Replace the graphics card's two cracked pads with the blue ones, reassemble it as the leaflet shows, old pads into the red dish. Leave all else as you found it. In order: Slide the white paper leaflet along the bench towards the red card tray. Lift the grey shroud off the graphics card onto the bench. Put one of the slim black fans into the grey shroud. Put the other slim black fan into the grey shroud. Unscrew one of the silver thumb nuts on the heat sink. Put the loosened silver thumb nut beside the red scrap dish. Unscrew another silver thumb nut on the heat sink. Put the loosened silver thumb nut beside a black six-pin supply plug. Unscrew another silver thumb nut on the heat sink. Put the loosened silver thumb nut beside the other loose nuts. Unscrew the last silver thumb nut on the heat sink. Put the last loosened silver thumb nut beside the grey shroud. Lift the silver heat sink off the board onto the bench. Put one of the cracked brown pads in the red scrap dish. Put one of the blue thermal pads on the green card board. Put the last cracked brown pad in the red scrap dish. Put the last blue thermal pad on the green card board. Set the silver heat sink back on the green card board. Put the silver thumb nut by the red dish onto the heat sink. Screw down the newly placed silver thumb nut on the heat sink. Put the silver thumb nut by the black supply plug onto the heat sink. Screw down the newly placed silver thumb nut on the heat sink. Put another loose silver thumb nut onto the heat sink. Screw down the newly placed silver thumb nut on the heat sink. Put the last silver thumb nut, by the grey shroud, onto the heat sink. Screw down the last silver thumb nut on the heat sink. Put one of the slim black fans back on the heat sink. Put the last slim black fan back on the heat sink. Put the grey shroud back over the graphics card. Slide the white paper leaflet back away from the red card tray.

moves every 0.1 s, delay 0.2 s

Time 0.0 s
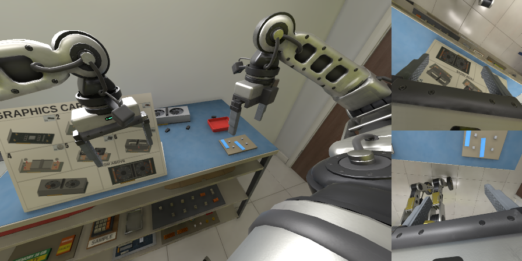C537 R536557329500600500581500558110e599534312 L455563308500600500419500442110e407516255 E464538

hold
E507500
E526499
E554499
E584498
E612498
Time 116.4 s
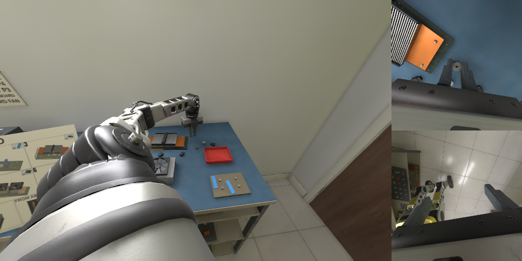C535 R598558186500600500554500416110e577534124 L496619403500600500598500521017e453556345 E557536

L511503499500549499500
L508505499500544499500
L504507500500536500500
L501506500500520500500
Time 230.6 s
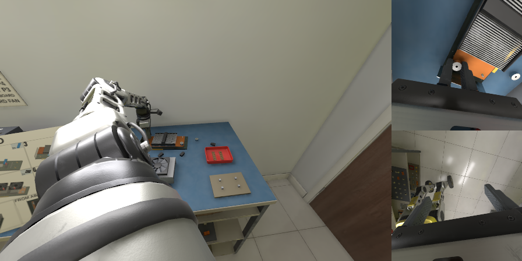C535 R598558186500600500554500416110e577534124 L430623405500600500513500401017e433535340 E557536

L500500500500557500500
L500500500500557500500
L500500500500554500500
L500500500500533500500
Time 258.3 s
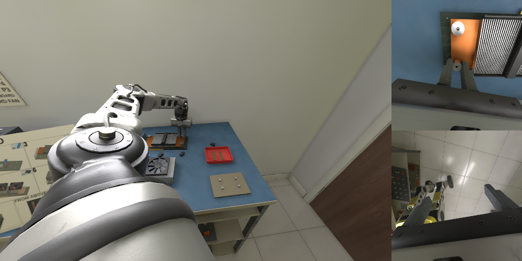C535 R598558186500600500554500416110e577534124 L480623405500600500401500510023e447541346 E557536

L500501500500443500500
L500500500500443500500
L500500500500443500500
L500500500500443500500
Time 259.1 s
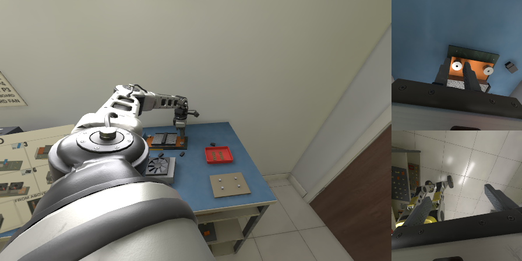C535 R598558186500600500554500416110e577534124 L480622405500600500519500402027e447541347 E557536

L500500500500443500500
L501500500500443500500
L500500500500443500500
L500500500500442500500
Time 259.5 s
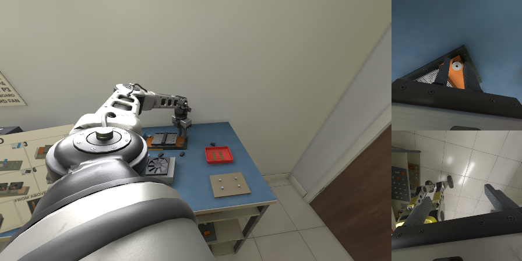C535 R598558186500600500554500416110e577534124 L480622405500600500582500443027e447541347 E557536

L500500500500442500500
L500500500500443500500
L500500500500443500500
L500500500500443500500e501496501
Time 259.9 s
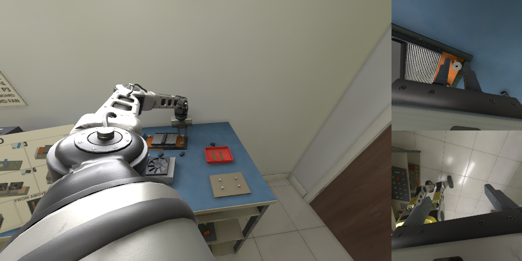C535 R598558186500600500554500416110e577534124 L480623405500600500593500537027e447541346 E557536

L500500500500443500500
L501499500500447500472
L500500500500467501500
L499500500500488500500
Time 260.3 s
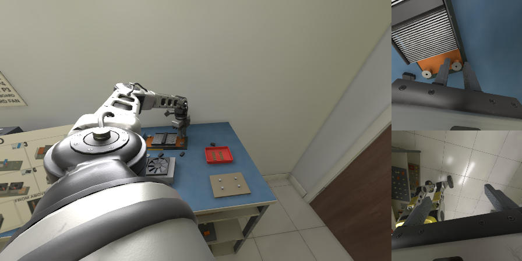C535 R598558186500600500554500416110e577534124 L480623405500600500532500595027e447540347 E557536

L500500500500498500500
L500500500500504500500
L500500500500525500500
L500500500500547500500
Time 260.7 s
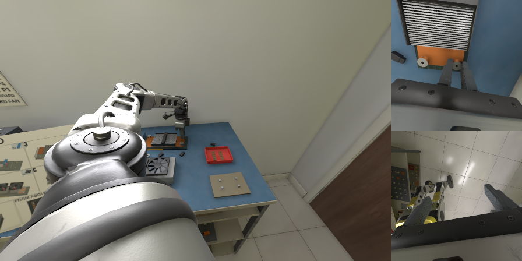C535 R598558186500600500554500416110e577534124 L480623405500600500513500599017e447540347 E557536

L500500500500556500500
L500500500500557500500
L500500500500557500500
L500500500500557500500
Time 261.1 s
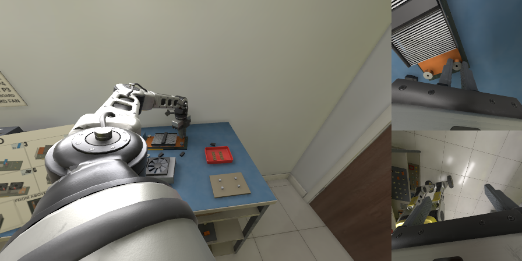C535 R598558186500600500554500416110e577534124 L480623405500600500573500568017e447541347 E557536

L500500500500557500500
L500500500500558500500
L500500500500558500500
L500500500500557500500
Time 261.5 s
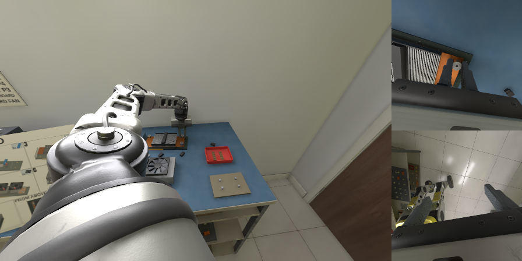C535 R598558186500600500554500416110e577534124 L480623405500600500599500487017e447541346 E557536

L500500500500557500500
L500500500500557500500e501497501
L500500500500557500500
L500500500500558500500
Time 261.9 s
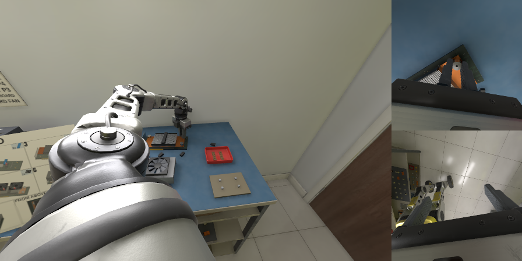C535 R598558186500600500554500416110e577534124 L480623405500600500562500422017e447541346 E557536

L500500500500558500500
L500500500500557500500
L500500500500557500500
L500500500500558500500
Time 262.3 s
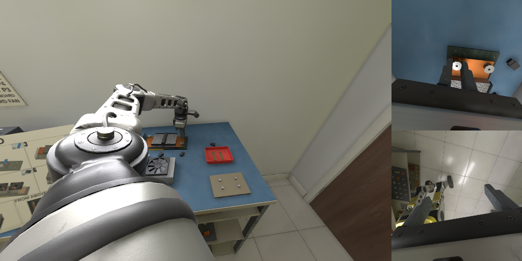C535 R598558186500600500554500416110e577534124 L480623405500600500469500405017e447541346 E557536

L500500500500558500500
L500500500500557500500
L500500500500557500500
L500500500500553500500
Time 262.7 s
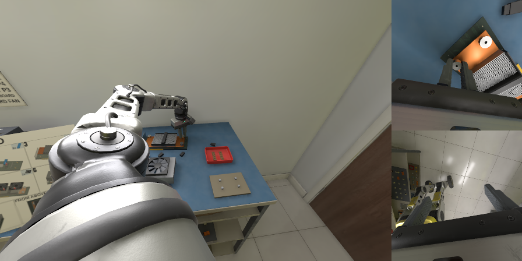C535 R598558186500600500554500416110e577534124 L480623405500600500407500464017e447542346 E557536

L500500500500533500500
hold
L500500500500502500500
hold
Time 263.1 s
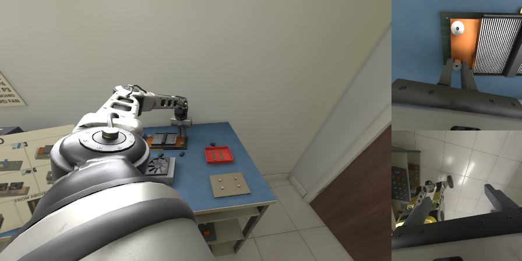C535 R598558186500600500554500416110e577534124 L480623405500600500403500523017e447542346 E557536

hold
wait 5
L500501500500475500514
L500501500500451500510e501497501
L500501500500444500500
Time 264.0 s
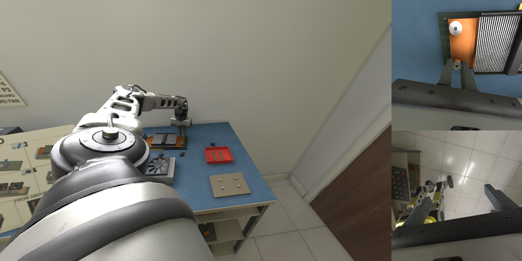C535 R598558186500600500554500416110e577534124 L480623405500600500403500525017e447542346 E557536

L500501500500443500500
L500501500500442500500
L500501500500442500500
L500500500500443500500
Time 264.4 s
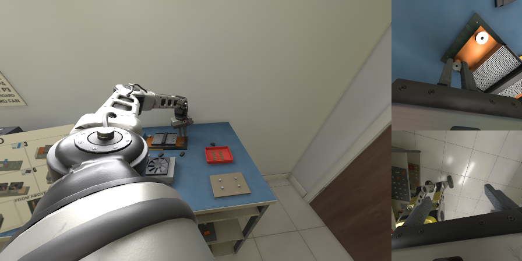C535 R598558186500600500554500416110e577534124 L480623405500600500415500448017e447541347 E557536

L500499500500443500500
L500500500500443500500
L500501500500443500500
L500500500500442500500
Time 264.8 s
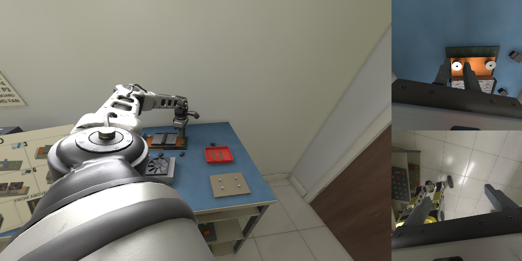C535 R598558186500600500554500416110e577534124 L480623405500600500497500400027e447541346 E557536

L500499500500442500500e500497500
L500500500500443500500
L501500500500443500500
L500500500500443500500
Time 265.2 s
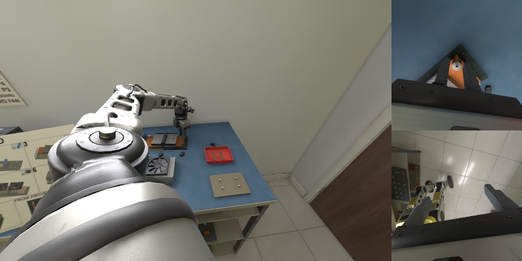C535 R598558186500600500554500416110e577534124 L480623405500600500568500426027e447541347 E557536

L500500500500443500500
L500500500500442500500
L500500500500442500500
L500500500500443500500
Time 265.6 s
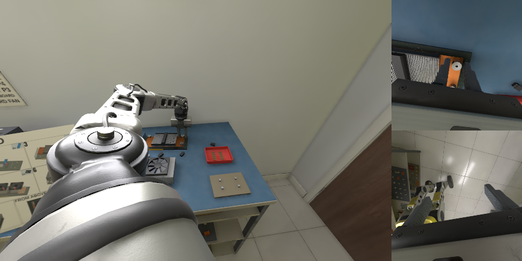C535 R598558186500600500554500416110e577534124 L480623405500600500599500516027e447541347 E557536

L500500500500443500500
L500500500500443500500e501496501
L500500500500447501472
L501500500500467500500
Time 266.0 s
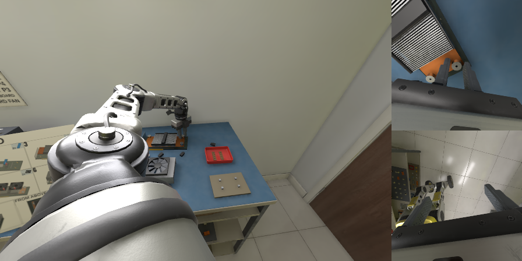C535 R598558186500600500554500416110e577534124 L480623405500600500551500586027e447540347 E557536

L500500500500489500500
hold
L500500500500504500500
L500500500500524500500
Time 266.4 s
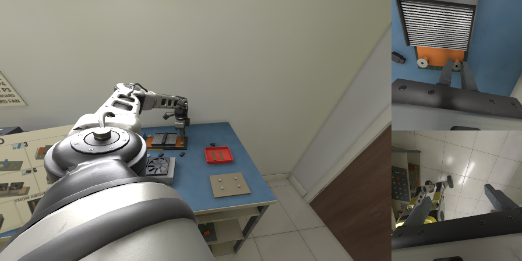C535 R598558186500600500554500416110e577534124 L480623405500600500512500599018e448540347 E557536

L500500500500546500500
L500500500500556500500
L500500500500557500500
L500500500500557500500
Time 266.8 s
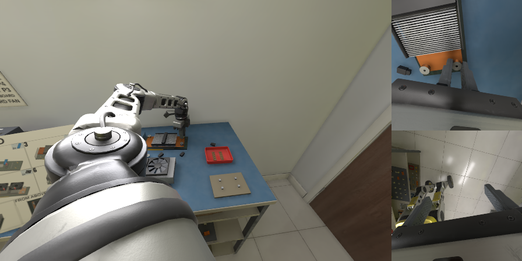C535 R598558186500600500554500416110e577534124 L480623405500600500556500583018e447541347 E557536

L500500500500557500500
L500500500500558500500
L500500500500558500500
L500500500500557500500
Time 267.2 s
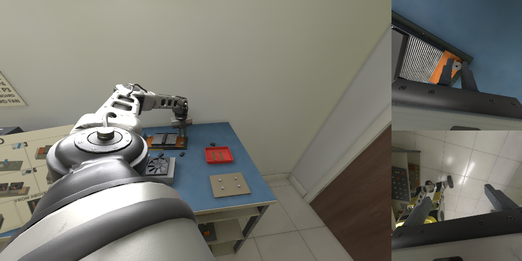C535 R598558186500600500554500416110e577534124 L480623405500600500598500520018e447541346 E557536

L500500500500557500500
L500500500500557500500
L500500500500558500500e501498501
L500500500500558500500
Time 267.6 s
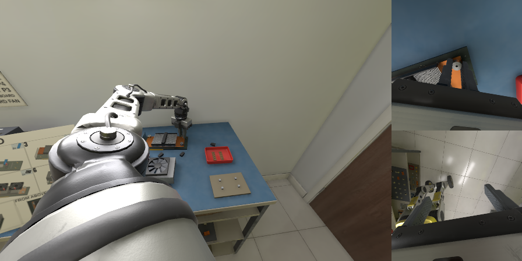C535 R598558186500600500554500416110e577534124 L480623405500600500571500429018e447542346 E557536

L500500500500557500500
L500500500500557500500
L500500500500557500500
L500500500500557500500
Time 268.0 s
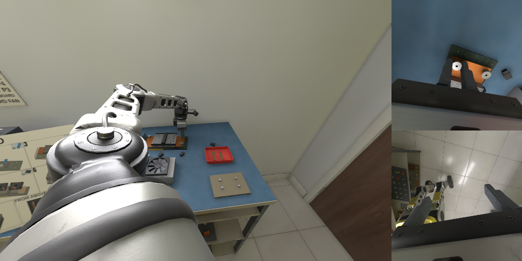C535 R598558186500600500554500416110e577534124 L480623405500600500490500400018e447541346 E557536

L500500500500558500500
L500500500500558500500
L500500500500557500500
L500500500500557500500
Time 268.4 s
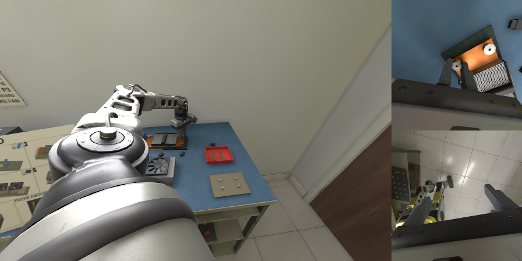C535 R598558186500600500554500416110e577534124 L480623405500600500424500435018e447541346 E557536

L500500500500554500500
L500500500500533500500e501497501
L500500500500511500500
hold
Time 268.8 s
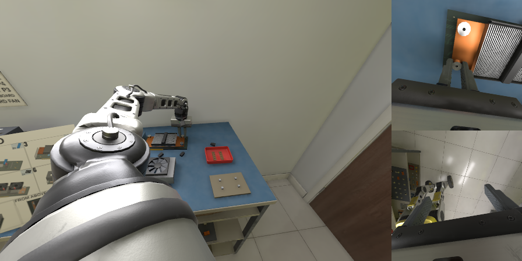C535 R598558186500600500554500416110e577534124 L480623405500600500402500521018e447541346 E557536

hold
L500500500500500500514
L500500500500500500510
hold
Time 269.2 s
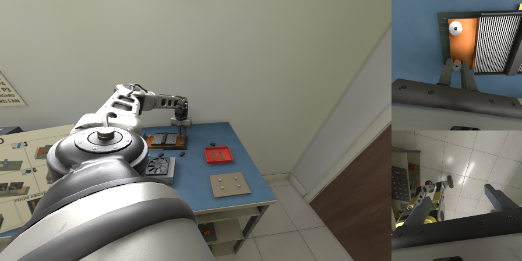C535 R598558186500600500554500416110e577534124 L480623405500600500403500525019e447541347 E557536

hold
hold
hold
L500500500500475500500
L500500500500450500500
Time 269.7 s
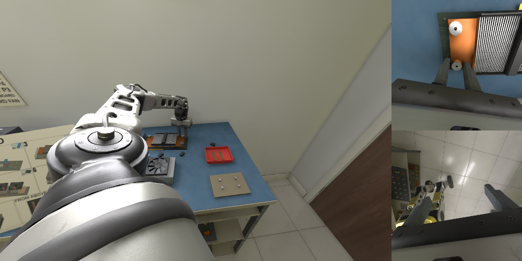C535 R598558186500600500554500416110e577534124 L480623405500600500403500525028e447541347 E557536

L500500500500442500500
L500500500500442500500
L500500500500442500500
L500500500500446500472
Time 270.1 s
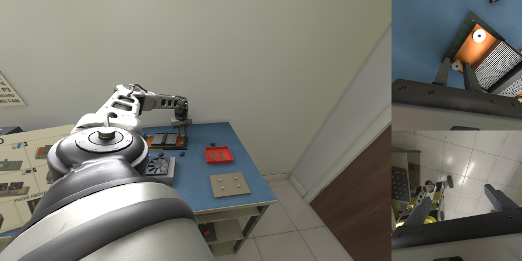C535 R598558186500600500554500416110e577534124 L480623405500600500416500446028e447541347 E557536

L500500500500466500500
hold
hold
L500500500500504500500
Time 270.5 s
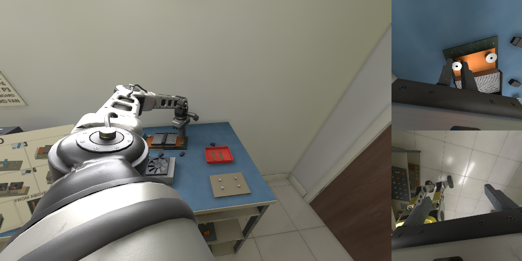C535 R598558186500600500554500416110e577534124 L480623405500600500454500411018e447541347 E557536

L500500500500525500500
L500500500500547500500
L500500500500557500500
L500500500500558500500
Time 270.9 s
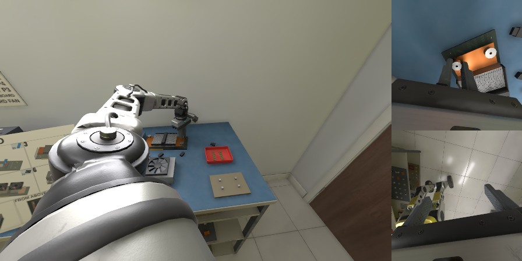C535 R598558186500600500554500416110e577534124 L480623405500600500432500426018e447541346 E557536

L500500500500559500500e500497500
L500500500500555500500
L500500500500534500500
L500500500500512500500
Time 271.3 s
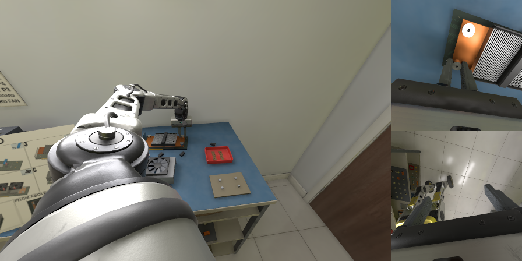C535 R598558186500600500554500416110e577534124 L480623405500600500400500505018e447541346 E557536

L500500500500503500500
hold
hold
L500500500500501500514
L500500500500501500511
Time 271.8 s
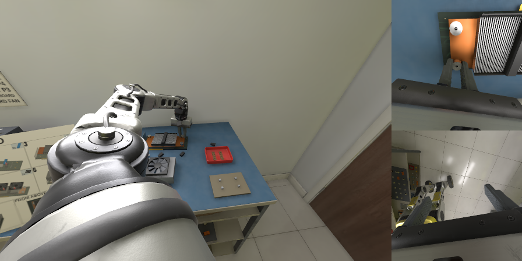C535 R598558186500600500554500416110e577534124 L480623405500600500403500524017e447541347 E557536

hold
hold
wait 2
L500493500
L499485499500498500503
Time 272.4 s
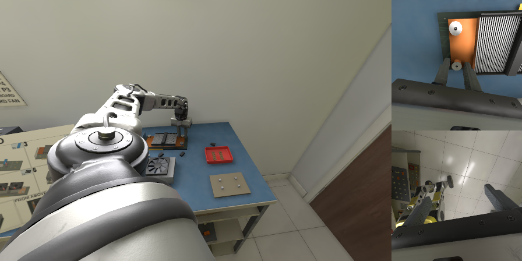C535 R598558186500600500554500416110e577534124 L480623405500600500403500525028e447541347 E557536

L496483496500486500500
L490485492500472500500
L483488486500460500500
L476491480500453500500
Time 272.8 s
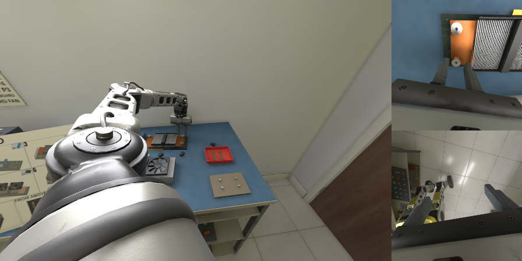C535 R598558186500600500554500416110e577534124 L479617404500600500401500510031e442539345 E557536

L472494476500450500500
L470496474500449500500
L469498473499449499500e467492477
L468499472499449499500
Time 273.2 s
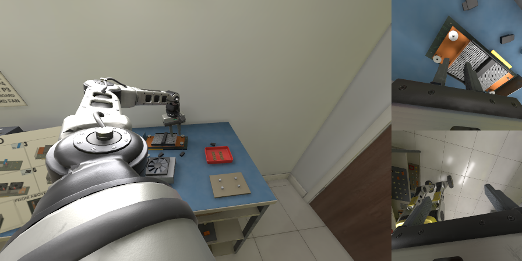C535 R598558186500600500554500416110e577534124 L469613396500600501413500451031e431535339 E557536

L468501472500449500500
L468502472500449500500
L469503473499449500500e479491475
L471505475499449500500e482493476
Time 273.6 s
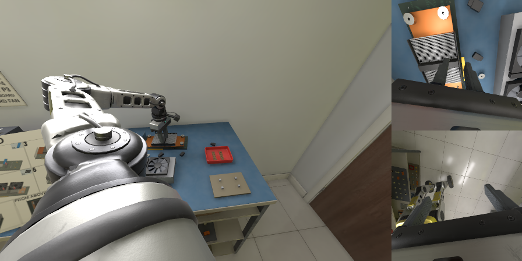C535 R598558186500600500554500416110e577534124 L455613384500600501473501404031e418530328 E557536

L474508478500450500500e485493478
L477511480500451500500
L484514486500459500500
L491515493500470500500
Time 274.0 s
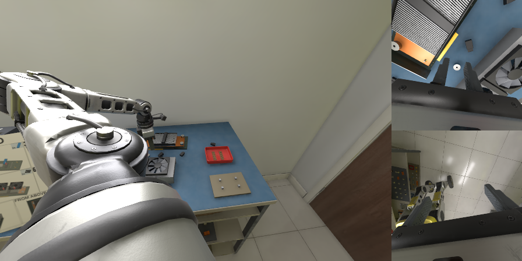C535 R598558186500600500554500416110e577534124 L441616372500600501557500418031e409526316 E557536

L497510498500483500500
hold
hold
hold
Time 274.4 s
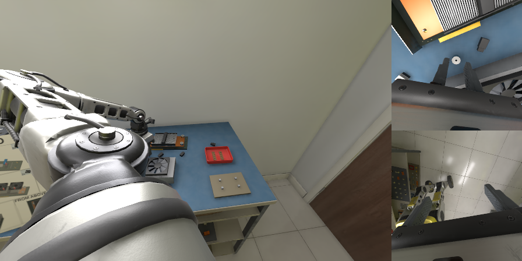C535 R598558186500600500554500416110e577534124 L438621369500600500583500445031e409525316 E557536

L499508500
L499516501499500500500
L500515501
L500509501e500506501
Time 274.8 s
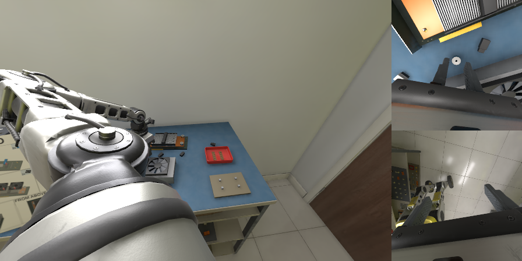C535 R598558186500600500554500416110e577534124 L437622369500600500584500445031e409526317 E557536

Le499503499
hold
hold
L501500500500500500468
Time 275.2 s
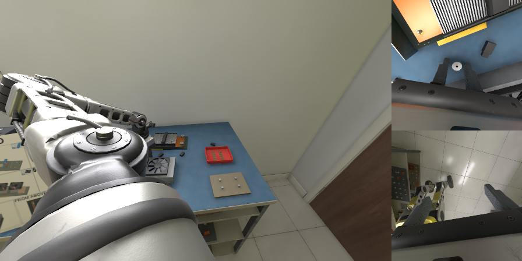C535 R598558186500600500554500416110e577534124 L437627369500600500584500445031e411528319 E557536

hold
hold
hold
hold
